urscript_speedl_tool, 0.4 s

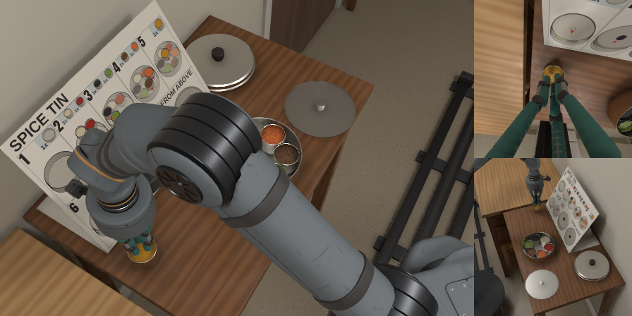R -178 848 345, 0 100 0, -36 0 93, 12. Camera 914, 0 85 53, 100 0 0

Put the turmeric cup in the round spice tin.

speedl(in_tool([-0.002, 0.001, 0.048, 0.00, 0.00, 0.00]), a=5)
rq_move(232)
